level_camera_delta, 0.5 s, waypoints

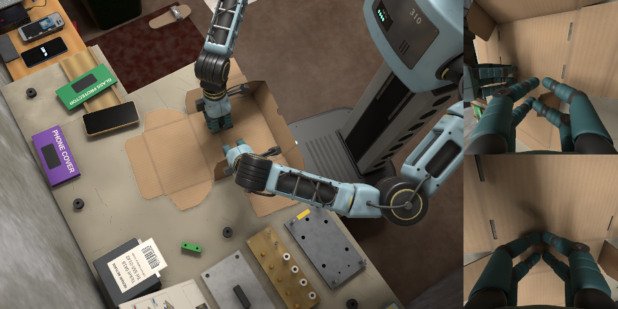R 20 1095 548, 8 98 -19, 38 -21 -90, 1, tips 18 -8 131, 19 10 131, -19 10 131, -19 -8 131. L 68 1046 432, -10 86 50, 39 49 -78, 3, tips 19 10 131, 19 -10 131, -19 -15 133, -19 -6 124. Base. Camera 1114, 5 92 39, 100 -5 0

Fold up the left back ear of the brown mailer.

R500510499500500500508t500492503i500501501m500500500r500492503 L488544525500500500501t500500500i500500500m500508498r500518509 B500500500
